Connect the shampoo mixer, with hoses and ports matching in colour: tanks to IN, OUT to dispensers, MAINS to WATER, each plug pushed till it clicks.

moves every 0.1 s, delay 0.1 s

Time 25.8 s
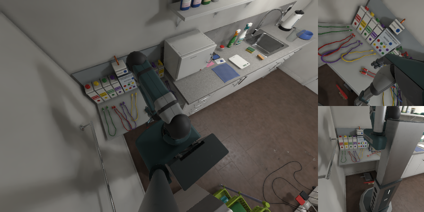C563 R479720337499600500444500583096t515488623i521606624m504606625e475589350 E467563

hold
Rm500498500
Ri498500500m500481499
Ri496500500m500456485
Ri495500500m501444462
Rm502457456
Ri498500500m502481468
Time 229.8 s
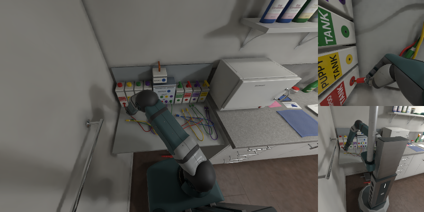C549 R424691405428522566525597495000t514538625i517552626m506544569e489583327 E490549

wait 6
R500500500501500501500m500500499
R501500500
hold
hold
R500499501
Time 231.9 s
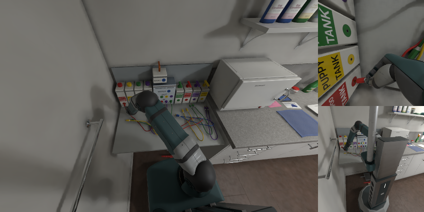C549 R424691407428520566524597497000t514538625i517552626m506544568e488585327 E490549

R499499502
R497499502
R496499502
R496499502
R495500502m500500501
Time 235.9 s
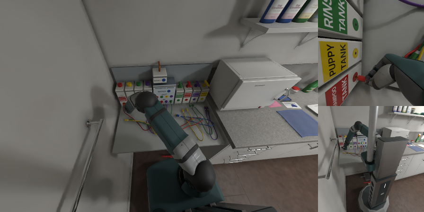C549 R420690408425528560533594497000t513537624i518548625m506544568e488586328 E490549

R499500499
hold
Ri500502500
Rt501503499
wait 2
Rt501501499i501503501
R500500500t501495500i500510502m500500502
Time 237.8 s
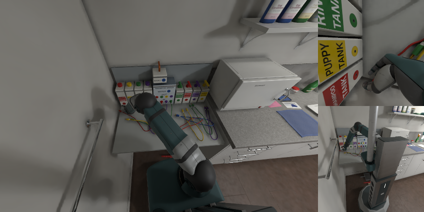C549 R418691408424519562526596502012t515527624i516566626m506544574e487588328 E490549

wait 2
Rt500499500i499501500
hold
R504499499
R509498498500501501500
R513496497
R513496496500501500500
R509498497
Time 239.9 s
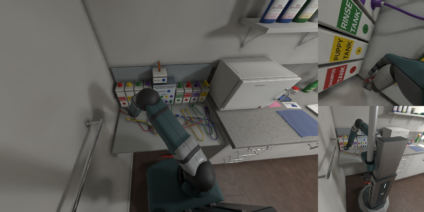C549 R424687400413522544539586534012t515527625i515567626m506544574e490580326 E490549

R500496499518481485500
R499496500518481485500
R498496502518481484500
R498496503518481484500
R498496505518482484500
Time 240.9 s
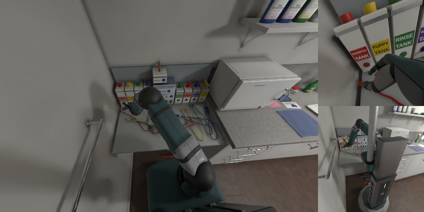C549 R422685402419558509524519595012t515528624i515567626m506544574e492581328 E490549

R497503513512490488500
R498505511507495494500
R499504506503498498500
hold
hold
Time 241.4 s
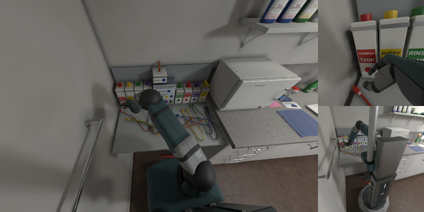C549 R421687407429570509509497600012t515528624i515567626m506544574e492585330 E490549

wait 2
R499500500t500498500i500502500
R498500500
R495503499500499499500
R491506498500498498500
R487509497500497498500
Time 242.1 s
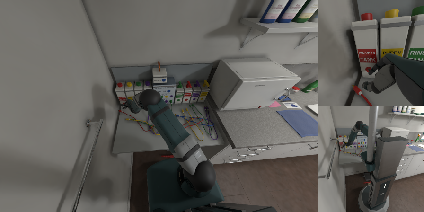C549 R420687407429570508509497600015t515526624i515568626m506544574e491585330 E490549

R485512496500497498500
R484515496500497499500
R485517496500497499500
R487520496
R490522497500498500500
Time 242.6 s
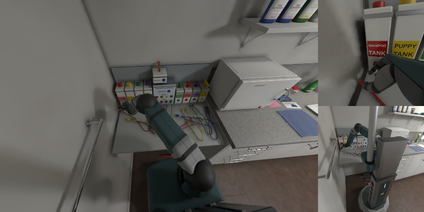C549 R412694405431572505503497600015t515526624i515568626m506544574e487592330 E490549

R494518498
R498511500
R500505500
hold
hold
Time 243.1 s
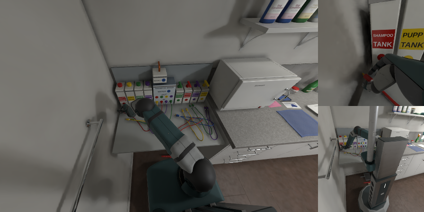C549 R409701405430572504502497600014t517526624i515569626m506544574e485599331 E490549

Rt498504500i500494499
hold
Ri500494500
Rt498504500i501496500
Ri500496500
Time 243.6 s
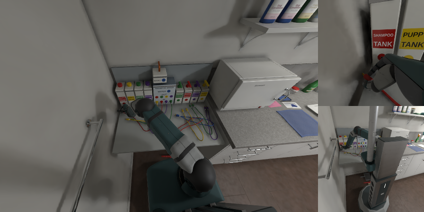C549 R409701405430572504502497600009t517529624i515563625m506544574e485599331 E490549

Rt497504500
Rt498510497i501489497m500500499
Rt500521493i504479492m500500497
Rt500519493i503481492m500500498
Rt500505499i501495499m500500501
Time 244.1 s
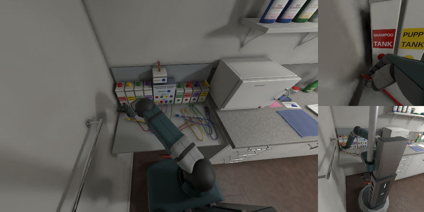C549 R409701405430572504502497600003t518533624i517559625m506544573e485599331 E490549

Rt500496501i499503501
Rt500494501i499506501
hold
Ri499505500
Rt499498500i499505500
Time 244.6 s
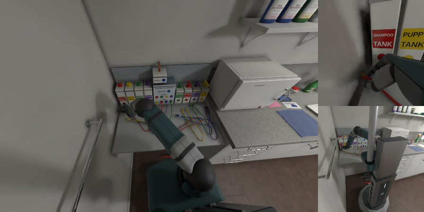C549 R409701405430572504502496600008t519529625i516561625m506544574e485599331 E490549

Ri499505501
Rt496506500i500498501
hold
Ri500496500
Rt497503499i500498499
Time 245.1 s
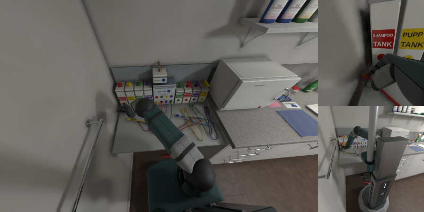C549 R409701405430572504502496600006t518531625i516561626m506544574e485599331 E490549

Rt498513495i502487495m500500498
Rt500524490i504477490m500500497
Rt501531486i506471486
Rt501529487m500500497
Rt501528488i506471486m500500497
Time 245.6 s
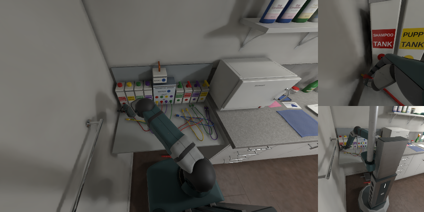C549 R409701405430572504502496600002t518535624i516559625m506544572e485599331 E490549

Rm500500497
Rm500500497
hold
Rm500500497
hold
Rm500500497
hold
R501502499m500500497
R501499499
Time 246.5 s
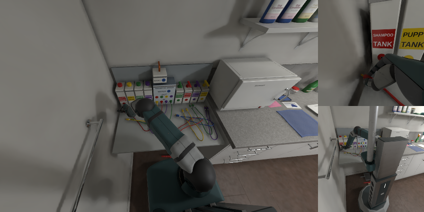C549 R409701405430572504502496600002t518534624i516559625m507544564e485599331 E490549

R501491500498501501500
R503483500496503503500t501525489i505474488m500501499
R505478501491509509500t501518494i504481493
R507479501486514514500t500512496i502487495
R507482501483517518500
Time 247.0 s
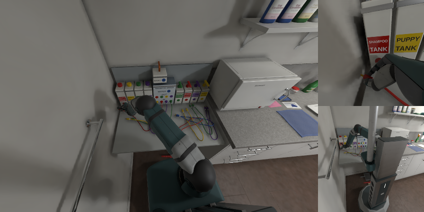C549 R411694405425566504511506599002t517534624i518559625m507545562e486594330 E490549

R508486501482518518500t502512497i500486495
R508491500482519519500t503514496i502485495
R507493500482519519500t503513496i502486495
R506495500482519518500
R506495500482519518500
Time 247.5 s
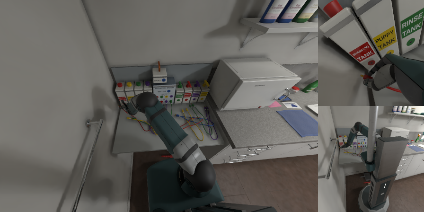C549 R414687405410541514533544583003t516534624i516560625m507545562e488588329 E490549

R506496501482519518500
R506498501483519518500
R506500501483519518500
R505502501482520518500
R505505502483520518500
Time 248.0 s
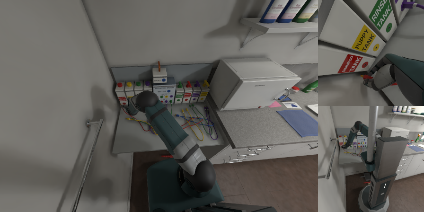C549 R417685406409519536537578551003t516534624i516560625m507545562e488586328 E490549

R504509504484518516500
R503515506489513511500
R502517506494507506500t504512496
R502512504498503502500
R501504502
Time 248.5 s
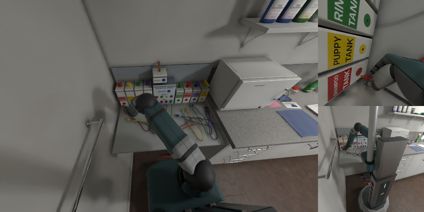C549 R418691409416511554528592526003t517534624i516560625m507545562e487590329 E490549

hold
hold
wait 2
R501500500500501501500
R501500501499502502500
R501500501498503503500
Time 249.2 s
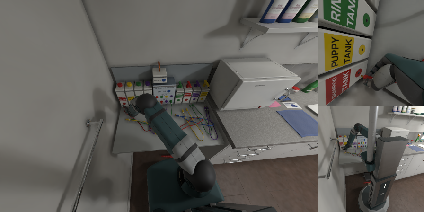C549 R418691410417510554528592526003t518534624i516559625m507545562e487591329 E490549

R501499501498503503500
R501499501498503503500
R501499501498503503500
R501499502499503503500
R501499502499503503500
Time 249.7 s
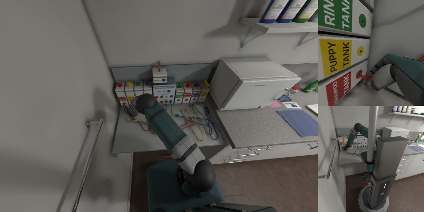C549 R419691410419508558524595521003t518534624i516559625m507545562e487591329 E490549

R501500502499503503500
R501500501499502502500
R501500501
R500500502
R498502503
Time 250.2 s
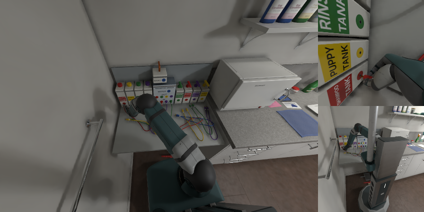C549 R419691411421506561521596519003t518534624i516559625m507545562e487591329 E490549

R498502504
R498501504
R500500503
R500500503
R499499504
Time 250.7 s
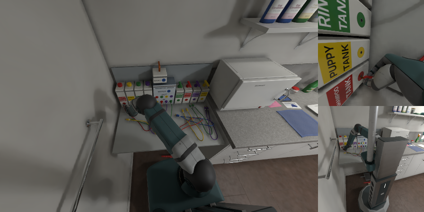C549 R419692412421506561522596519002t519534624i516559625m507545562e487593330 E490549

R497499504t501513496i502485495
R498500503t501516494i503483493
Rt498514495i502486495
Rt499517494i503483493
Rt500520493i504480492
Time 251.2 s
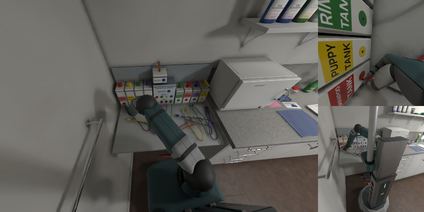C549 R418692414421506561521596519002t517535624i516558625m507545562e487594330 E490549

R500500501t501523491i504477490
Rt501516495i502484494
Rt501511496i499490496
Rt500497503i497504503m499498512
Rt500498502i498502502
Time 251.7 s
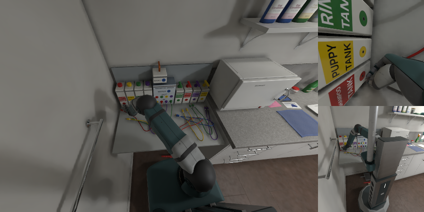C549 R418692414421506561521596519000t515542622i518551623m507545562e487594330 E490549

Rt500500502i499500502
Rt500502500i500497500
R500500499t501513495i502487495m500500499
R500499499t503525489i505475488m501500497
hold
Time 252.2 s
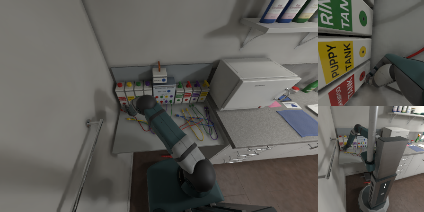C549 R418692414421506561521596519000t515541624i517552626m506543574e487594330 E490549

Rt503515494i503486494m500500497
Rt502508497i501493497m500500497
R501497496501498499500t502503498i501497498m500500498
R503493491503496496500t500494500i497505500m500500502
R505490486508490491500t500485500i498514501m500500505
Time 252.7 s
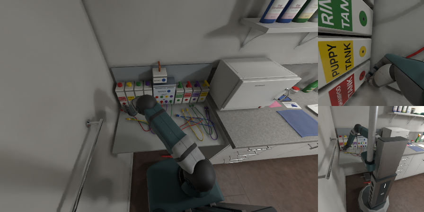C549 R418691413421506560522596520000t514542624i518552625m506543569e487593330 E490549

R506490483513485486500t500484501i498516501m500500505
R506492484517481482500t500488500i498512500
R505493487518480480500t500495500
R505493490518480480500
R504494492518481480500i499500500
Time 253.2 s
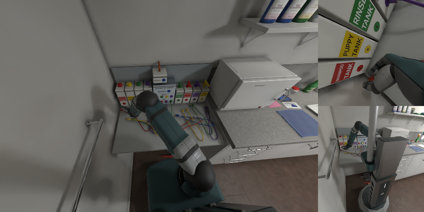C549 R420687405410516540536580548014t514526624i516567626m506543574e489585328 E490549

R504494494518481480500t500501500
R503494496518480479500
R502495498518480479500
R501495500518481479500
R501496503518481479500
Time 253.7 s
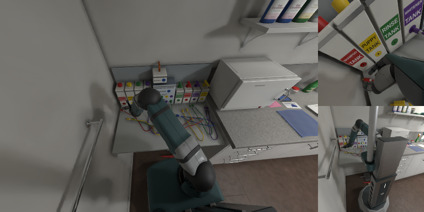C549 R422685401410540517536545582013t515527624i515567626m506543574e491581328 E490549

R501496505518481479500
R501497507517482479500
R500498510517482479500
R500502510513486483500
R500505509508492490500t501501501
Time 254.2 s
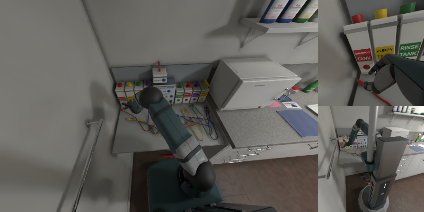C549 R423684404427568507514505599013t515527624i515567626m506543574e493580328 E490549

R500505506504497496500
hold
hold
R500499500500500500500
hold
hold
